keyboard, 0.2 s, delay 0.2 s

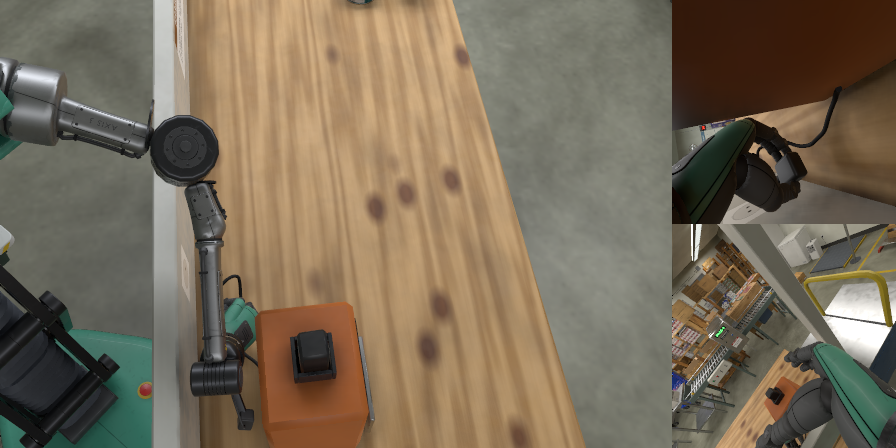R -320 539 112, 62 33 71, 66 27 -70, 96, tips 15 -12 123, 21 106 124, 4 106 125, -13 107 122, -28 104 102. L -173 1112 406, -56 70 44, -75 -19 -64, 30, tips 15 -22 124, 23 -68 125, 5 -68 125, -9 -40 58, -21 -40 52. Camera 1175, 2 88 48, 100 -3 0

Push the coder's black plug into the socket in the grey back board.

L> a1 r7 w10 k7 e3 j2 x15
